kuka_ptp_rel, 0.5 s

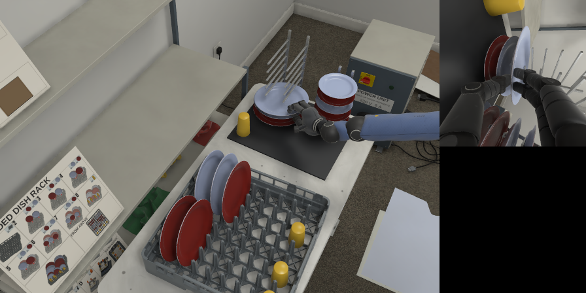R joints 67 64 -93 93 -2 -46 100, 980 -574 885, 86 -27 -44, 42 -13 90, 0, tips 0 -11 175, 15 9 178, -15 9 177. Torso joints 721. Base. Camera 168 545 2219, 50 -43 -75, -67 -74 -1

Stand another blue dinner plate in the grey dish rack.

PTP_REL {A1 4.67, A2 2.12, A3 4.45, A4 10.33, A5 -23.60, A6 -4.97, A7 15.33}
SET_base({forward 0.1, left 0.0, turn_left 0.05})
